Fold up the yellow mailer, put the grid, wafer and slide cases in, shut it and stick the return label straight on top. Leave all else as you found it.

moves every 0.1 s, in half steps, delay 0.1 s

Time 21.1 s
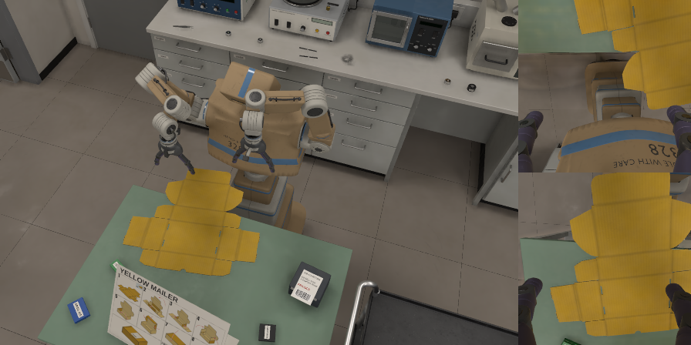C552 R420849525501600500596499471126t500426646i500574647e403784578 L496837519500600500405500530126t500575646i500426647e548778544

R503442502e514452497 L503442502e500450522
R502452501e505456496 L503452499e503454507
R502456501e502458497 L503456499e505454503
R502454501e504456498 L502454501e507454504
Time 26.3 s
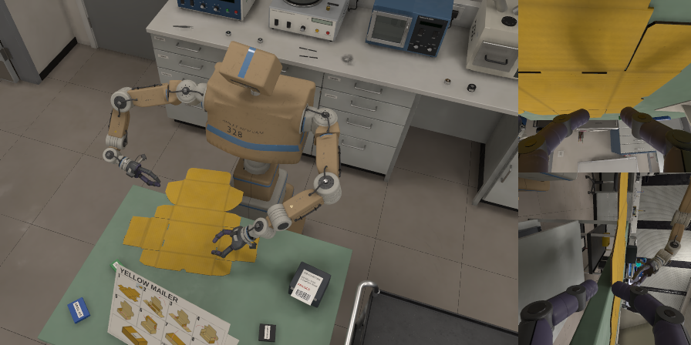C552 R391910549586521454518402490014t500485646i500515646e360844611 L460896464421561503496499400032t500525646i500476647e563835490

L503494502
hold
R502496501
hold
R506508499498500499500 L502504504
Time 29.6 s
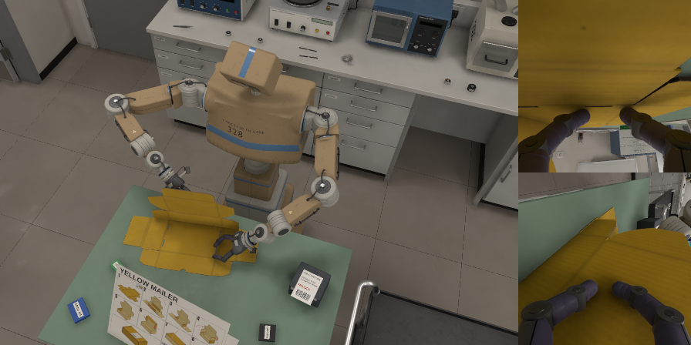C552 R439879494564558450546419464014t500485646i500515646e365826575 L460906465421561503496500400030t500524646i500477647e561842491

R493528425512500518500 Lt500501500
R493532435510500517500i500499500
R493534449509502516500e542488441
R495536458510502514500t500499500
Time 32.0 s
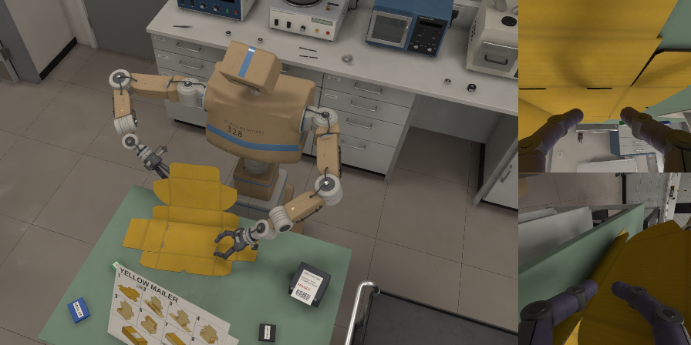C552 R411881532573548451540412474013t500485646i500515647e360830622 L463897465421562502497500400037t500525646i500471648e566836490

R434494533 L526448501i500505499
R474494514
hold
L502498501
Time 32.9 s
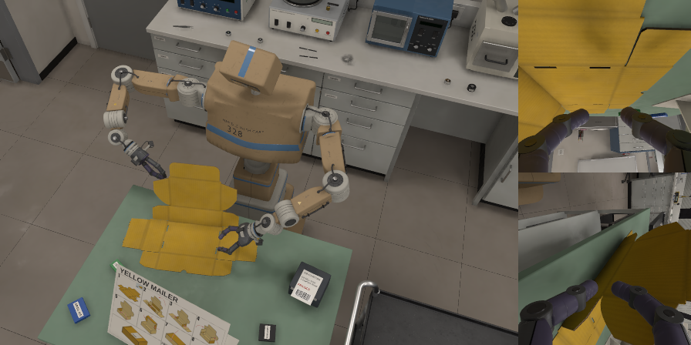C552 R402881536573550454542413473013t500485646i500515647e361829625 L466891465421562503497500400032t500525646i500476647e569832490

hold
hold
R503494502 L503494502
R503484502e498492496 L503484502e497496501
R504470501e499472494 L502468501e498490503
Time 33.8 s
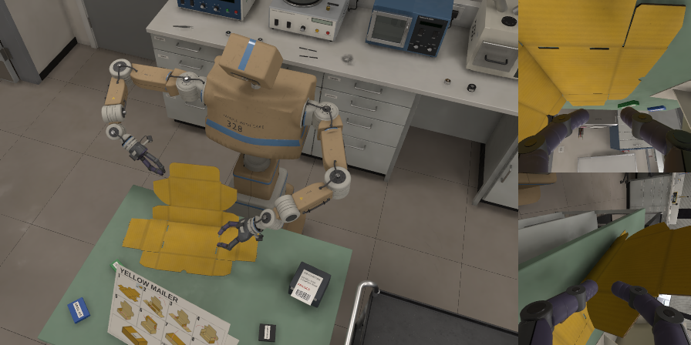C552 R402869536573550454542413474013t500485646i500515647e361818625 L466879465421561503497500400032t500525646i500476647e570826491

R502452501e499454494 L503454502e493468503
R502456501e499456494 L502458501e493470503
R502456501e499456494 L502456501e493470503
R503458502e499456494 L503458502e493472503
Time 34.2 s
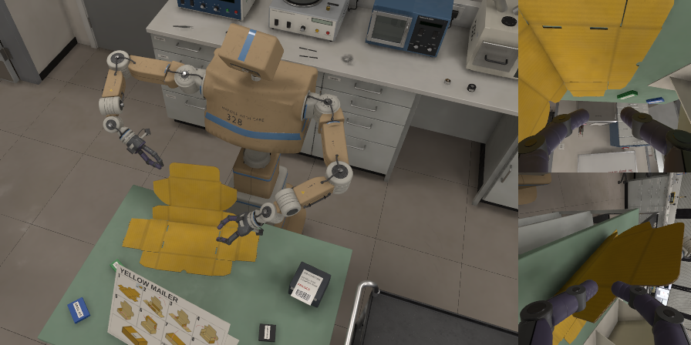C552 R402860536573550454542413473013t500485646i500515647e361808625 L466870465421562503497500400032t500525646i500476647e569819491

R503464502e498458492 L503466502e492476504
R503478502e498472492 L503480502e491492503
hold
hold
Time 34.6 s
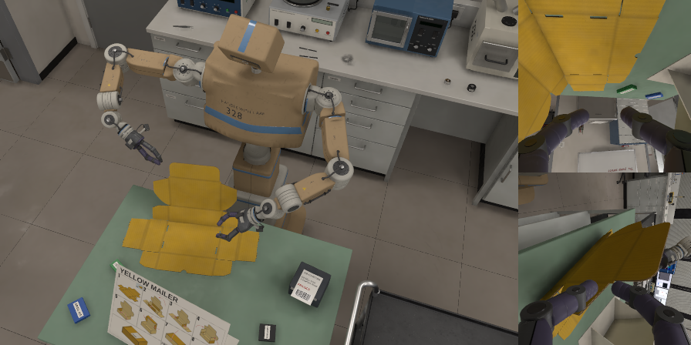C552 R402856536573550454542413473013t500485646i500515647e361801625 L466866465421562503497500400032t500525646i500476647e569816492

hold
R503496502
hold
R503474502
R503440502
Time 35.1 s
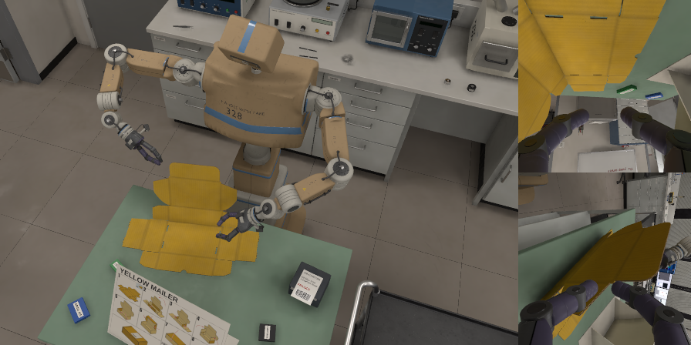C552 R402855536573550454542413473013t500485646i500515647e361801625 L466866465421562503497500400032t500525646i500476647e569817492

R503416502
R503410502
R503438502
R503470502
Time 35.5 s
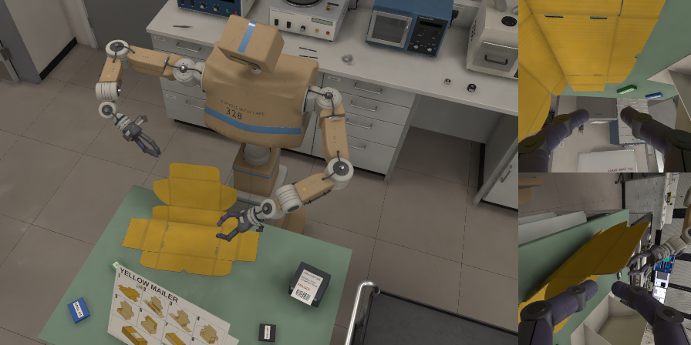C552 R402840536573550454543414473013t500485646i500515647e362798628 L466866465421562503497500400032t500525646i500476647e569817492

hold
hold
hold
B503506499
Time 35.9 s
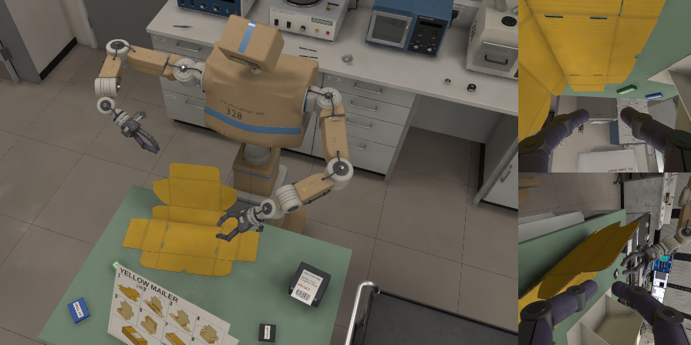C552 R402838536573550454542413473013t500485646i500515647e362798628 L466866465421562503497500400032t500525646i500476647e569817492

B508519497
L506498499 B513533494
B517542492
R509496497 B517542492
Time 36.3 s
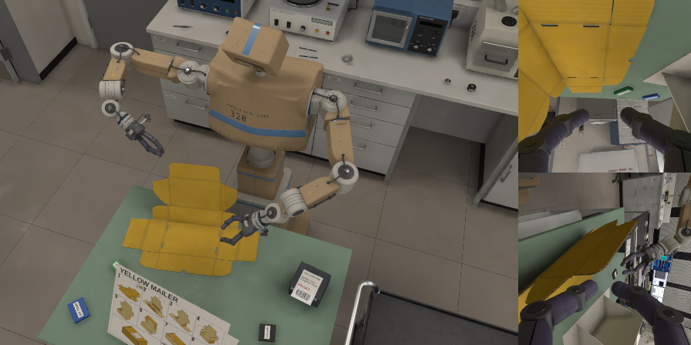C552 R412838530573550453542413473013t500485646i500515647e372799621 L474866457421562504495500400032t500525646i500476647e578817483

B513534494
B507520497
hold
hold
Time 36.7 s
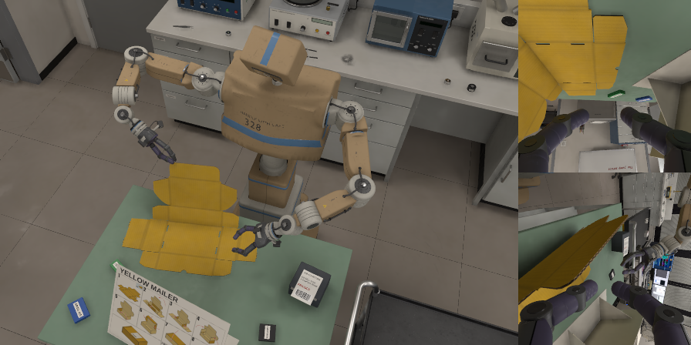C552 R420838524572550452542414472013t500485646i500515647e380798617 L481866451421561505494500400032t500525646i500476647e583817476

hold
hold
hold
hold
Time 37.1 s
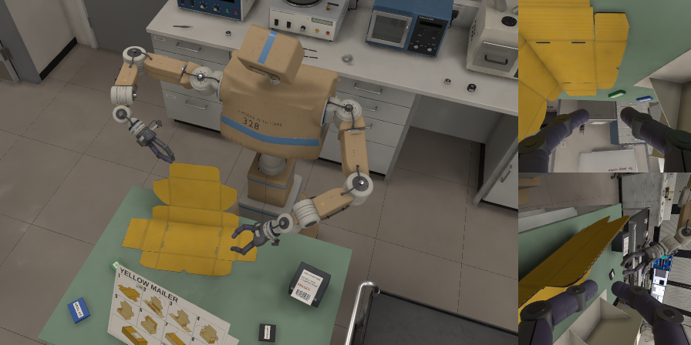C552 R419838524572550452542413472013t500485646i500515647e380798617 L480866451421562505494500400032t500525646i500476647e584817476

hold
hold
hold
hold
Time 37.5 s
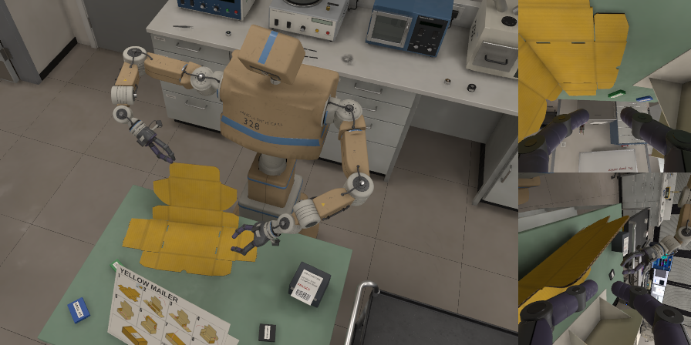C552 R418838525572550452542413472013t500485646i500515647e380798617 L480866452421562505494500400032t500525646i500476647e584817476

R514484500511506505500t500491500i500508500 L545494508502496494500t500508500i500492500
R522472500522510510500t500490500i500510500 L585492514503492488500t500517500i500483500
R526468501529514515500 L607490517503490485500
R523474501529516515500 L607490517504490483500
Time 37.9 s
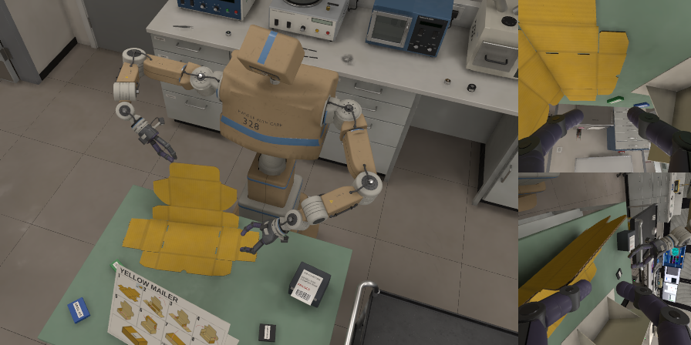C552 R421835524566560455544420459030t500476646i500523647e379799613 L493865453426567502499502400058t500539646i500463647e595815477

R516480501528516516500 L606490518505490482500
R512484503526516515500 L604490517504490483500
R511488505526516515500 L601492518506490484500
R513492506526518515500e492494432 L606492518506490484500
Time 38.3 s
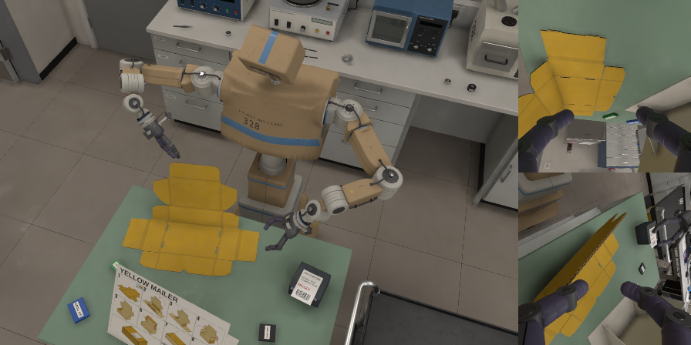C552 R423832525554574460545434440033t500475646i500525647e377802602 L514864456434575498507504400066t500542646i500459647e611811481

R515494503525518517500e496466445 L604492517504490483500
R515494503524518518500e501448452 L606490518504490483500
R518492502522520517500e508440452 L606490518504490483500
R522492500522520517500e511436452 L604492517504490483500
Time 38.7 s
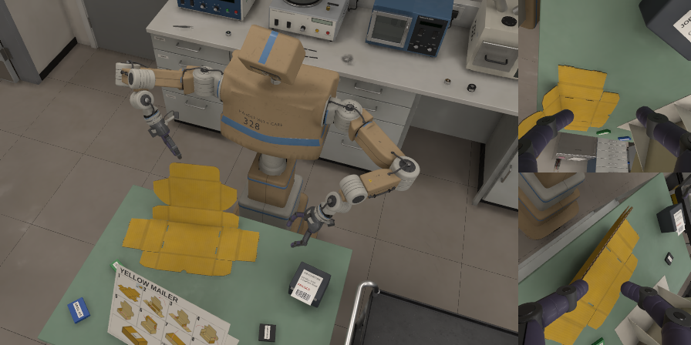C552 R425832525542584466543449425033t500475646i500525647e376796594 L533863459441581496514505401066t500542646i500459647e621808486

R524494500520520516500e519434447 L603492516502490482500
R527496499519522518500e523432448 L603492516502488482500
R532498502518522519500e528434444 L603490519502488482500
R535502505518524519500e535434441 L605490520504488483500
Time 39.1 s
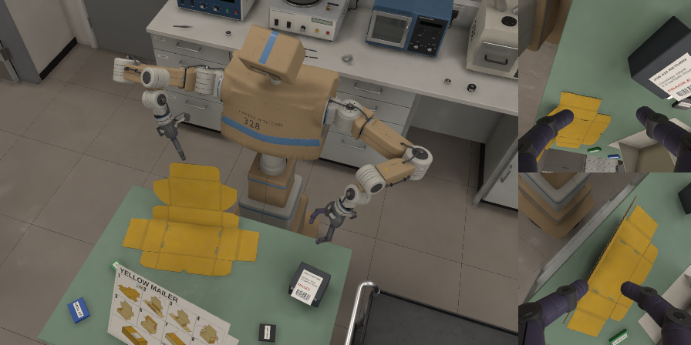C552 R431832525524594475535468412033t500475646i500525647e381779581 L557862462453588492524504403066t500542646i500459647e635803497

R536508507517524518500e539440442 L603492519503488485500
R537512510517522518500e545442444 L601492518501488484500
R539516514514522519500e551444445 L600492516501488484500
R535520516512522518500e553450449 L593492516500488486500
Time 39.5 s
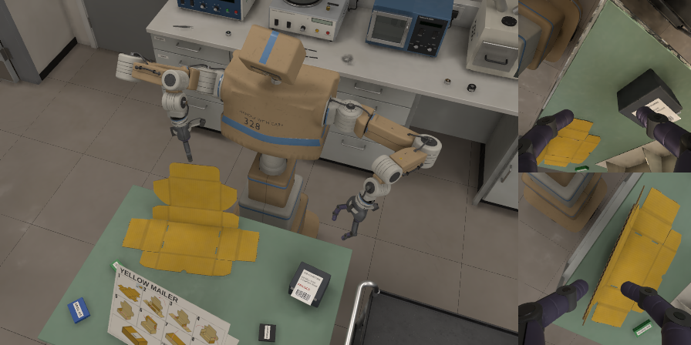C552 R438835526508598484523483404033t500475646i500525647e390767570 L579861465463592489533502405066t500542646i500459647e643802508

R521512512509514511500e535468466 L562492512499492490500
R507504507
L499496502
R496500502498500499500
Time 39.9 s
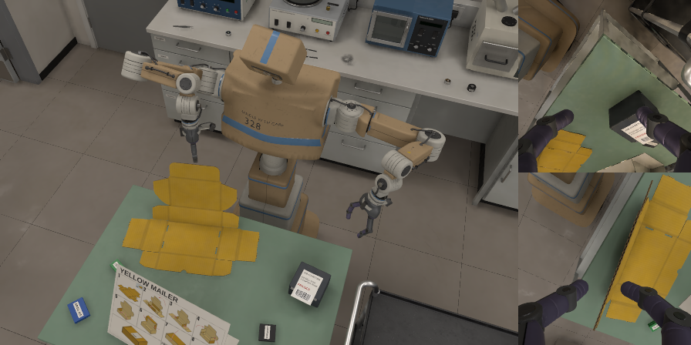C552 R441837528502599488517488402033t500475646i500525647e395763566 L587860466467594487536500407066t500542646i500459647e645801512

hold
R501496503
hold
hold
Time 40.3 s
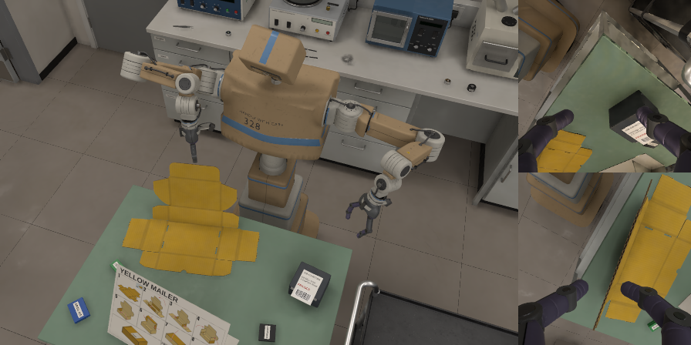C552 R441837528502599488517488402033t500475646i500525647e395763566 L587860466468594487536500407066t500542646i500459647e646801512

R498498503
R497498505
L498496503
R498498503
hold
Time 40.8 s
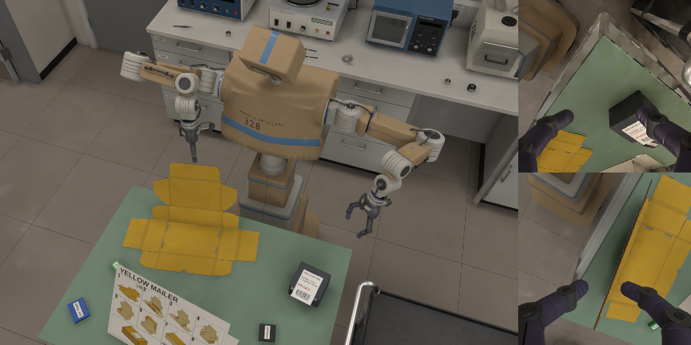C552 R440837528502599488517488402033t500475646i500525647e394763566 L587860466468594488536500407066t500542646i500459647e645801512

hold
R497528486503506499500t500505500i500495500e508502481
R494558469504512501500e516504465
R495570465t500505500i500495500e517510461
R495568472500504500500t500505500i500495500e508522462
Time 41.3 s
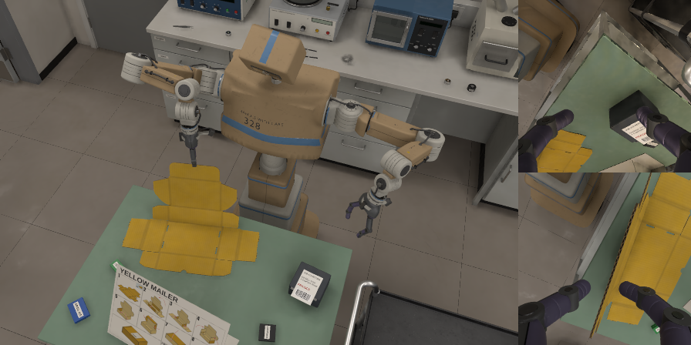C552 R440844524501600490512490401025t500479646i500521647e397764561 L586860466468594487536500407066t500542646i500459647e645801512

R495558482t500505500i500495500
R496546488t500505500i500495500
R499526494t500505500i500495500
Rt500505500i500495500
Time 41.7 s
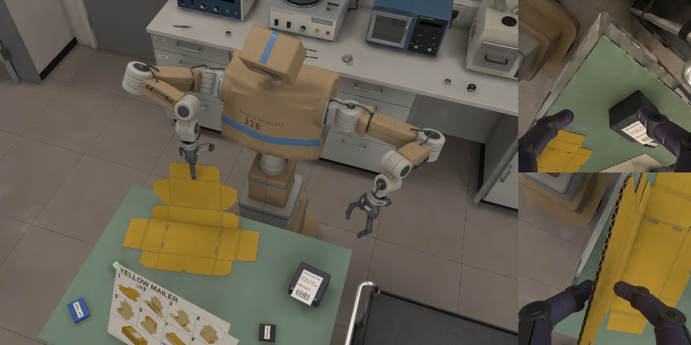C552 R439855519501600491511491401015t500484646i500516647e397768556 L586860466468594487536500407066t500542646i500459647e645801512

Rt500505500i500495500
Rt500505500i500495500
Rt500505500i500495500
R498498503t500505500i500495500
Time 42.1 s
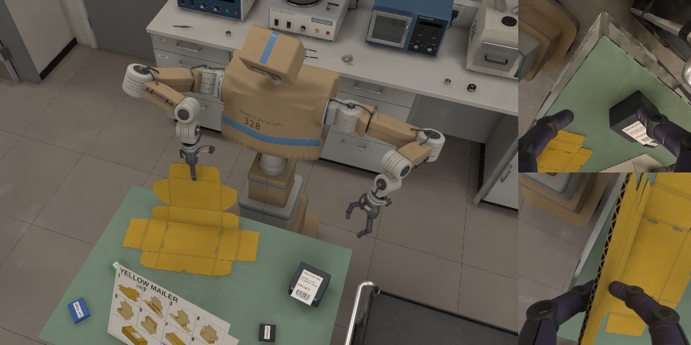C552 R439856519501599490511490401003t500491646i500510647e397769555 L587860466468594487536500407066t500542646i500459647e645801512

Rt500501499i500498499
Rt500513493i500480489
Rt500525484i500464475
Rt500532477i500456463
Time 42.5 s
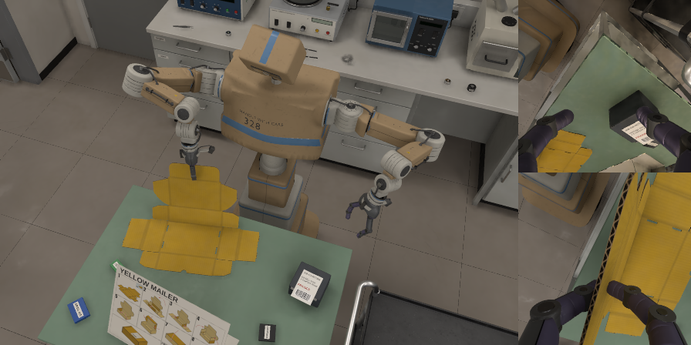C552 R439856519501599490511490401000t500492646i500509646e397769555 L587860466468594488536500407066t500542646i500459647e645801512

Ri500457465
Rt500530479
hold
R498494503
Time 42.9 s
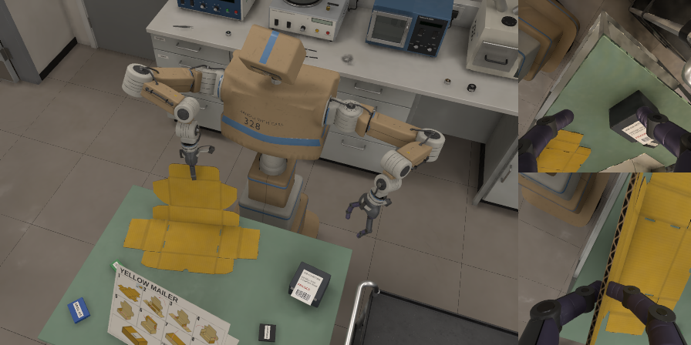C552 R439856519501599490511490401000t500494645i500507645e397769555 L587860466468594488536500407066t500542646i500459647e645801512

R499470502
R499442502
R498428503e510458531
R491430506500498500500e513452538
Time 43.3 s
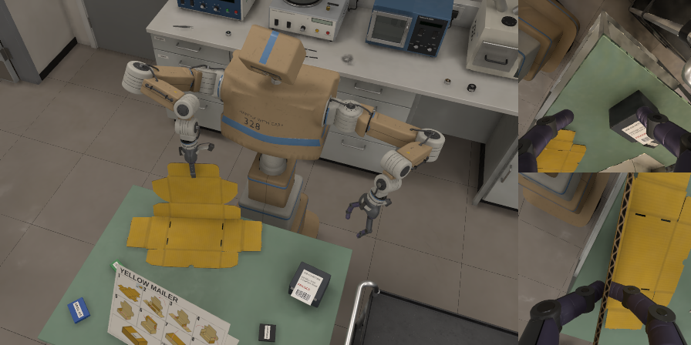C552 R439849519501599490511490401000t500495644i500507645e398764559 L586860466468594488536500407066t500542646i500459647e646801512

R479442505500488500500e505464539
R464456503500476500500e494482537
R452470504502466501500e490488539
R445478504502462501500e490492537
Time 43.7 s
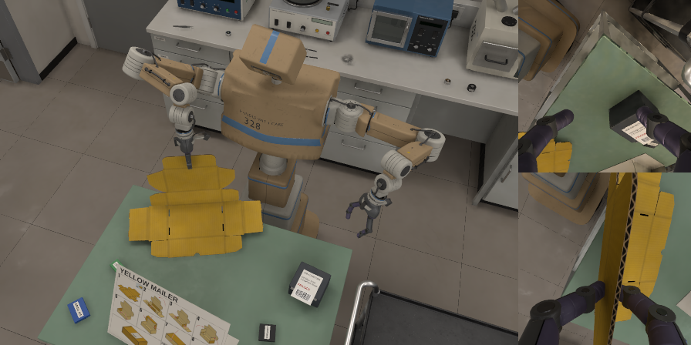C552 R434838519502599490523489403000t500495644i500507645e397758569 L587860466468594488536500407066t500542646i500459647e645801512

R441482501500462500500e487500530
R442486500500462500500e485506522
R445492496500460500500e489506512
R445496492499460502500
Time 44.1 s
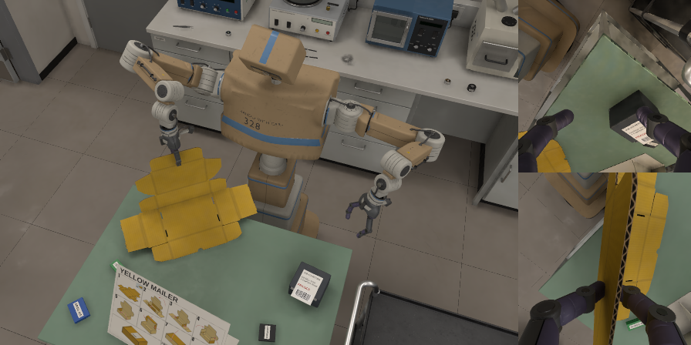C552 R422835519506599491549490413000t500495644i500507645e394759574 L586860466468594487536500407066t500542646i500459647e645801512

R446496488499460502500
R448496487499460502500
R453498483499460502500
R456498480499460502500
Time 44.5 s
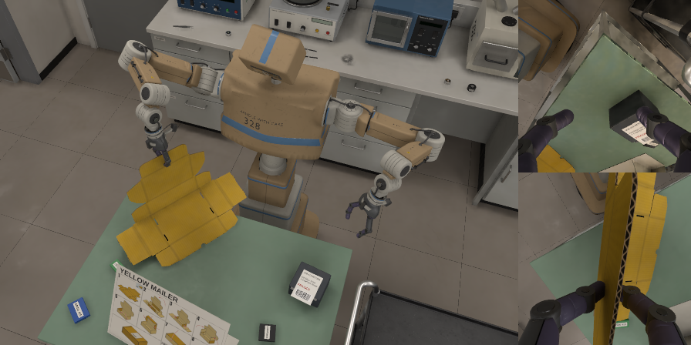C552 R412835516508599493571489430000t500495644i500507645e393760574 L586860466468594487536500407066t500542646i500459647e645801512

R458498477499460502500
R461498476499460502500
R465498474499460502500
R468496472499460502500
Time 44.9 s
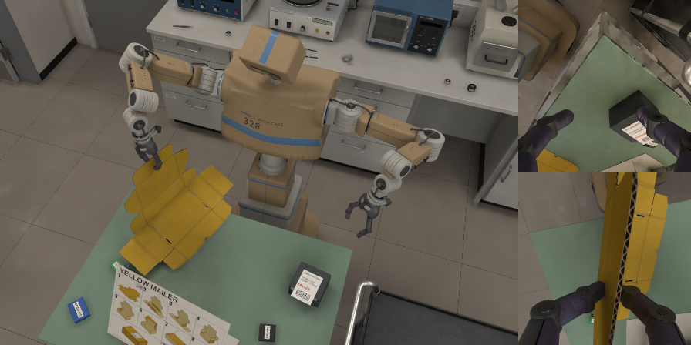C552 R404835512509599495586490450000t500495644i500507645e395760570 L586860466468594487536500407066t500542646i500459647e646801512

R474496470501462503500
R477498470501460503500
R480498469499460502500
R484498470499460502500
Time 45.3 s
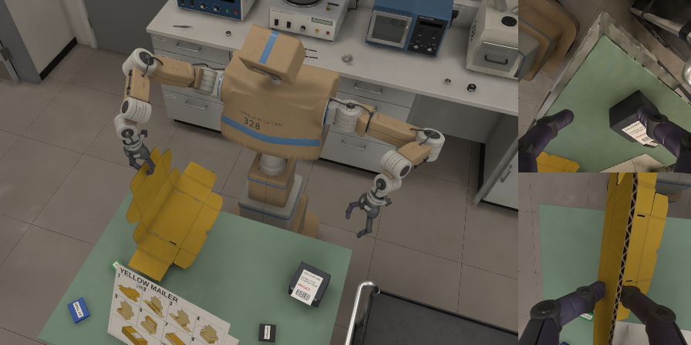C552 R398835505509600499597490476000t500495644i500507645e400759561 L586860466468594487536500407066t500542646i500459647e646801512

R490498469498460503500
R496498471499460504500
R499496473499460504500
R503498473499462504500t500528481i500457465
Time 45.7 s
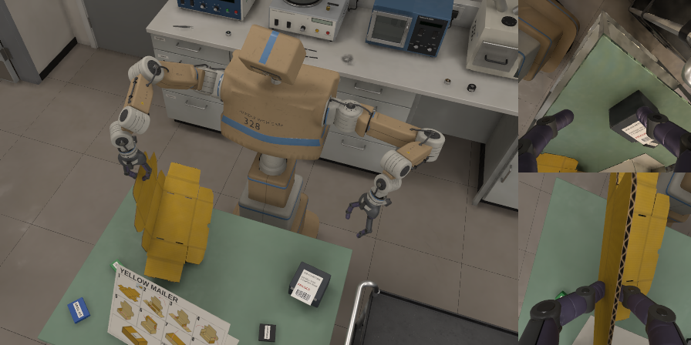C552 R395835497508600501599492508000t500495644i500507645e409760550 L586860466468594487536500407066t500542646i500459647e646801512

R508498474498462503500
R511498476498462503500
R515498478498460503500e532524459
R520498477498460503500e534524460
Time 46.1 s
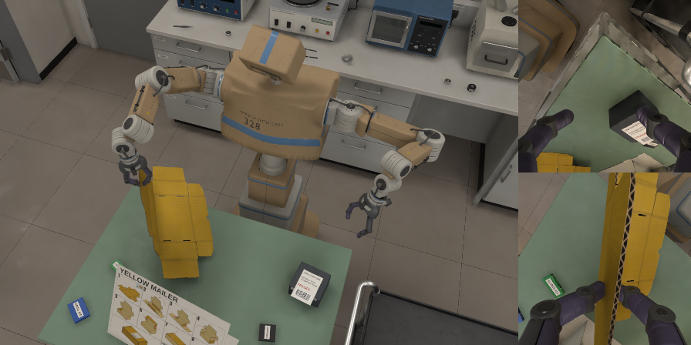C552 R397835492506600502595494532000t500495644i500507645e413762544 L586860466468594487536500407066t500542646i500459647e646801512

R523500480498460503500e532518466
R527500482498460503500e530508477
R531498487498460503500e525500488
R536498490499462502500e521494495
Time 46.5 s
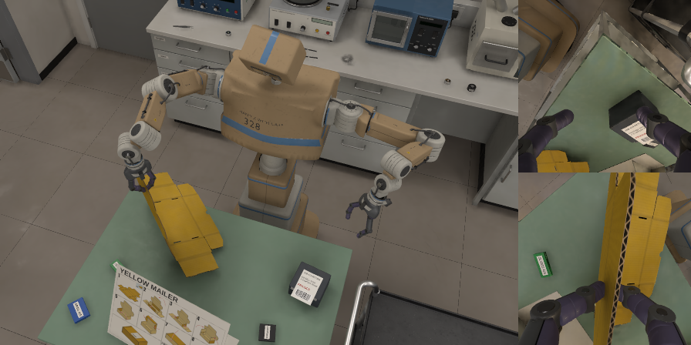C552 R402835486502600503579497561000t500495644i500507645e420765538 L587860466468594488536500407066t500542646i500459647e646801512

R539498492497462501500e515492496
R541502494497460501500e514492497
R543508497499460502500
R546514500499460502500
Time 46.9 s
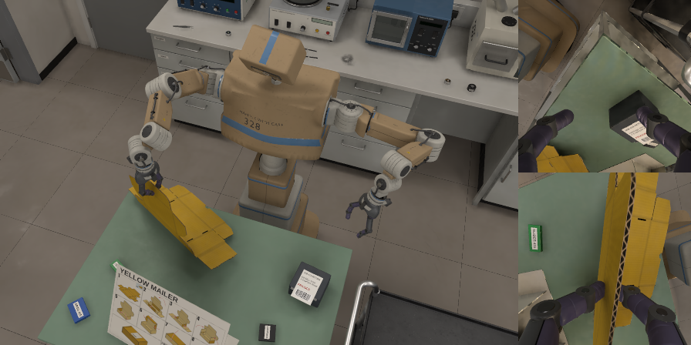C552 R410835484500600502560498580000t500495644i500507645e422763538 L587860466468594488536500407066t500542646i500459647e646801512

R549518502498460499500
R548522504498462499500
R542530506501468498500
R533540508505474496500
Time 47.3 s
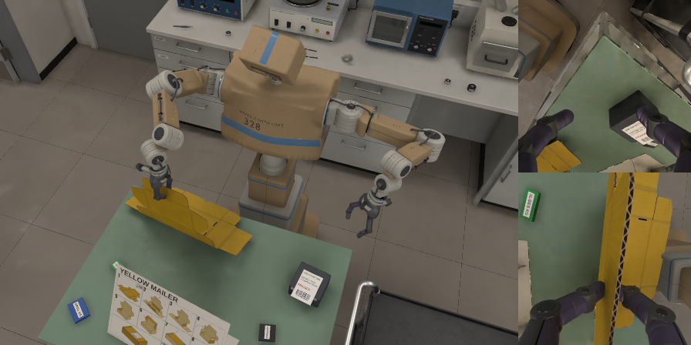C552 R420840483500600501535499594000t500495644i500507645e422762539 L587860466468594488536500407066t500542646i500459647e646801512

R520552509511484495500
R509558511512494496500 L498498503
R504548515508500496500
R502534518504500498500
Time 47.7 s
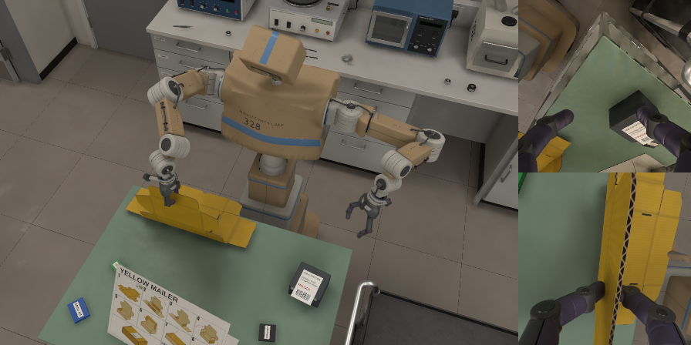C552 R425851485502600509526491596000t500495644i500507645e422768535 L586860466468594488536500407066t500542646i500459647e645801512

R503524521
R504520522
R500518517t500527483i500456464
R499512509
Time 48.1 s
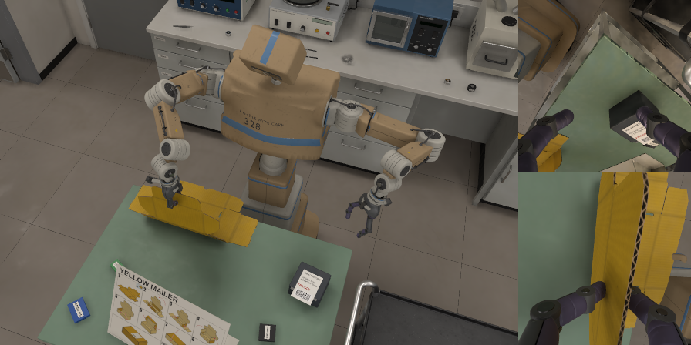C552 R426854488502600509526490596000t500496643i500508645e419769536 L587860466468594487536500407066t500542646i500459647e645801512

hold
hold
hold
R502498516
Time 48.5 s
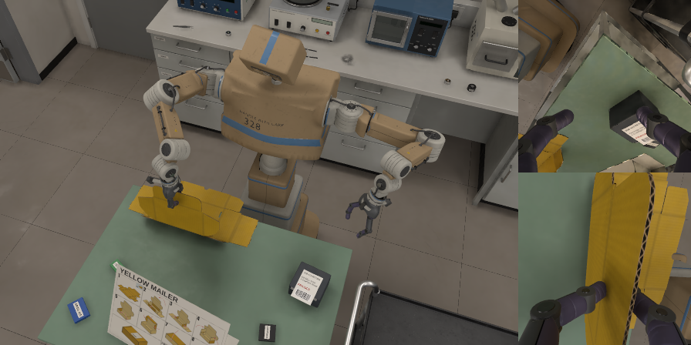C552 R426855488502600509526490596000t500496643i500508645e419769536 L586860466468594488536500407066t500542646i500459647e645801512

R503494524
R506498531
R505506528
R503508521
